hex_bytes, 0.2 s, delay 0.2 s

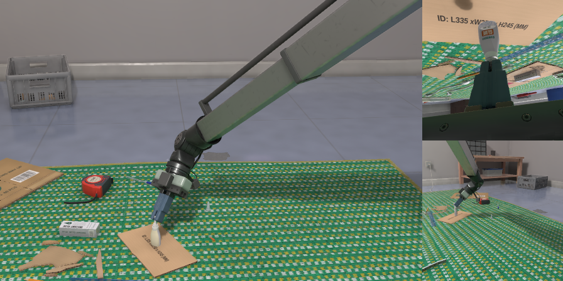R -134 710 1195, -36 74 -56, 84 0 -54, 2. Camera 806, 1 38 93, 100 -2 0

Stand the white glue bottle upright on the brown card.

8107FF812800800800F66
